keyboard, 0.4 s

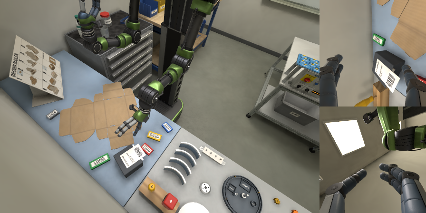R -305 285 825, 27 -77 57, 30 63 71, 28, tips 0 -22 144, 12 23 146, -12 23 146. L -117 700 312, -58 53 -62, 41 84 35, 126, tips 0 75 145, 12 -74 147, -12 -74 147. Base. Camera 1711, 5 82 57, 100 -7 0

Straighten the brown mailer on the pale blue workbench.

R> a62 f62 s87 i32 q4 l24 z6 L> a105 f15 w3 e5 j3
